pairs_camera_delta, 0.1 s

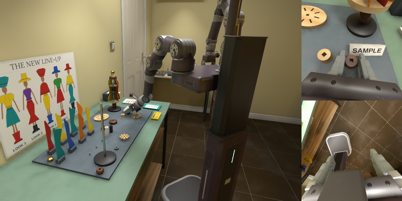R 438 -225 1403, -2 94 35, 86 -16 48, 94. L -183 85 1431, -71 47 52, 43 -30 85, 34. Base. Camera 621, 2 -94 -35

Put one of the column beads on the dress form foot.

R: position x=+0 y=+0 z=+0 rotation rx=+0.1 ry=+0.0 rz=+0.0 | L: position x=+0 y=-13 z=-9 rotation rx=-0.5 ry=-0.1 rz=-0.3 grip=-10 | base forward=+0 left=+0 turn_left=+0.0
